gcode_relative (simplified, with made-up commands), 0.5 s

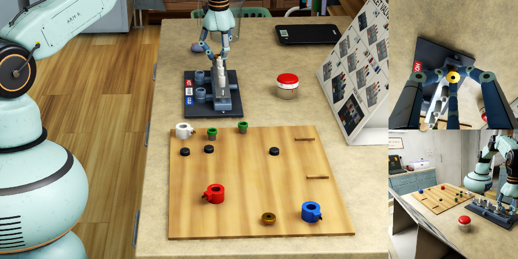R 473 -497 936, 1 0 -100, -14 -99 0, 23, tips 0 -20 147, 18 9 146, -17 9 146. Base. Camera -1285 -414 1697, 87 0 -50, -1 -100 -2

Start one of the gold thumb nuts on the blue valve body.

G91 G1 X-0.3 Y-0.2 Z1.8 A0.1 B0.4 C25.0 S32.0
M100 (thumb) 0.0 -15.6 4.8
M100 (index) 18.6 7.2 6.8
M100 (middle) -15.6 10.8 6.5
